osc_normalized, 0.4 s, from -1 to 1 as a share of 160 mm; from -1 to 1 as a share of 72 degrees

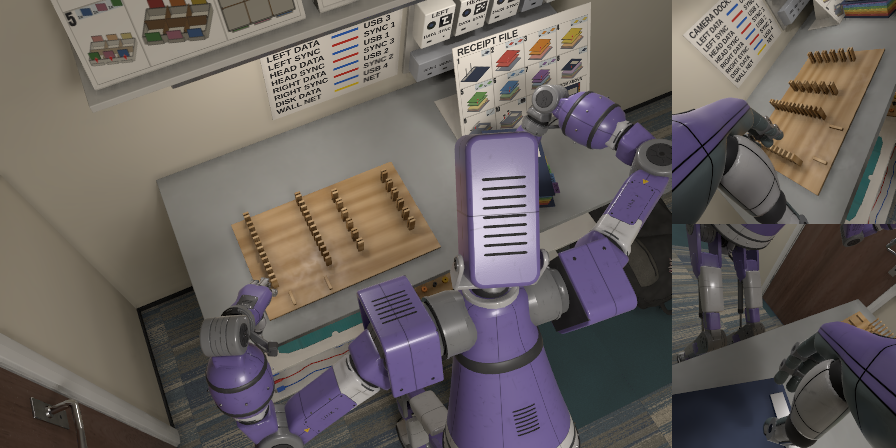R 444 -293 115, 0 0 -100, -53 85 0, 36, tips 15 21 124, 24 72 125, 6 72 125, -10 40 66. L 240 421 255, 0 0 -100, -86 50 0, 96, tips 15 12 123, 21 -106 124, 4 -106 125, -13 -107 122. Base. Camera -198 367 1432, 45 -12 -89, -32 -95 -4

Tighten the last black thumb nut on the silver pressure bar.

[0.035, 0.010, 0.001, 0.000, 0.000, 0.111, 0.32, 0.002, 0.028, -0.003, 0.000, -0.013, -0.003, 0.000, -0.016, -0.004, 0.000, 0.000, 0.000, 0.000, 0.000, 0.000, 0.000, 0.000, 0.000, -1.00, 0.000, 0.000, 0.000, 0.000, 0.000, 0.000, 0.000, 0.000, 0.000, 0.000, 0.000, 0.000, 0.000, 0.000, 0.000]
